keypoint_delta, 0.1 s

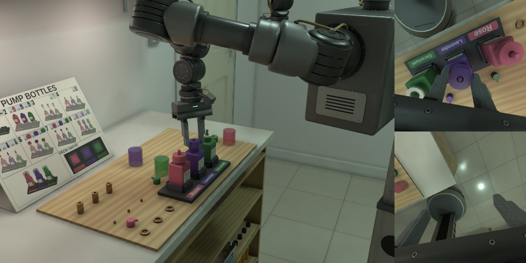R 309 296 1595, 0 100 0, 64 0 77, 110. L -8 461 1128, 7 99 -12, -90 1 -44, 38. Base. Camera 595, 0 36 93, 100 0 0

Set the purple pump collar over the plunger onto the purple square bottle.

R499500500 L500502500485500491515500506 B500500500
